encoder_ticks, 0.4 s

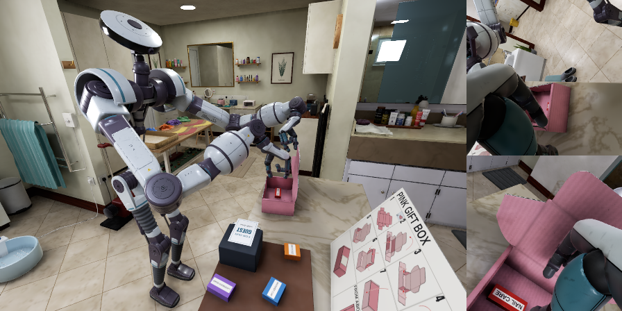R joints 64 20 -58 103 24 -88 50, 705 72 123, 1 -1 -100, 98 18 1, 29, tips 21 24 153, 22 92 155, 9 54 92. L joints 58 38 -21 79 93 -103 -114, 736 309 179, 38 -30 -87, 63 78 0, 17, tips 21 -32 153, 23 -84 155, 9 -54 93. Torso joints 538. Base. Camera 835 -812 585, -34 86 -38, 93 36 -3
2773,2270,1387,3219,2326,1050,2619,29,21,24,153,22,92,155,9,54,92,2711,2485,1807,2944,3105,881,749,17,21,-32,153,23,-84,155,9,-54,93,538,0,0,2048

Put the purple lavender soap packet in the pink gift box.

2756,2425,1435,3289,2491,1158,2433,38,21,18,153,21,98,155,9,54,92,2710,2485,1807,2943,3105,881,748,17,22,-31,153,23,-83,155,9,-54,93,538,0,0,2048
